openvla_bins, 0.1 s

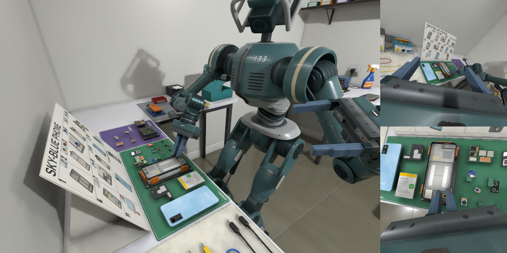R -50 102 708, -33 94 -1, -78 -27 57, 12. L 241 1 374, -97 8 22, 11 -70 71, 110. Base. Camera 454, -2 -89 -45

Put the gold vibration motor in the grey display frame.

128 128 128 128 128 128 35 128 128 128 128 128 128 255 128 128 128
